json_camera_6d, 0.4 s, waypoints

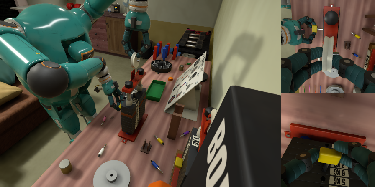R -110 64 771, 35 84 42, 16 -50 85, 23, tips 0 -21 145, 12 16 145, -12 23 147. L -19 -154 577, -8 80 60, 92 29 -26, 9, tips 0 12 145, 12 -14 146, -12 -14 146. Base. Camera 623, 4 -80 -60
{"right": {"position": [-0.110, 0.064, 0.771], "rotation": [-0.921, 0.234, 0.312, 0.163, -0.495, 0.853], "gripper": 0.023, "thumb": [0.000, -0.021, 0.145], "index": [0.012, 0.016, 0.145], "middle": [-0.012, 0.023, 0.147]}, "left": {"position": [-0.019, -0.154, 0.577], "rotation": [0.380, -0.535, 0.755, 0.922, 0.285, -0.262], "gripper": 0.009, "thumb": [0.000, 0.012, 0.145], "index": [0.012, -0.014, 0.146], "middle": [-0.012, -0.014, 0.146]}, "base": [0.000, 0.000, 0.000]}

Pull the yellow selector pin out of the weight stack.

{"right": {"position": [-0.116, 0.063, 0.772], "rotation": [-0.924, 0.231, 0.304, 0.155, -0.500, 0.852], "gripper": 0.010, "thumb": [0.000, -0.020, 0.144], "index": [0.012, 0.019, 0.146], "middle": [-0.012, 0.019, 0.146]}, "left": {"position": [-0.005, -0.197, 0.618], "rotation": [0.379, -0.537, 0.754, 0.922, 0.285, -0.261], "gripper": 0.000, "thumb": [0.000, -0.002, 0.138], "index": [0.012, -0.002, 0.141], "middle": [-0.012, -0.002, 0.141]}, "base": [0.000, 0.000, 0.000]}
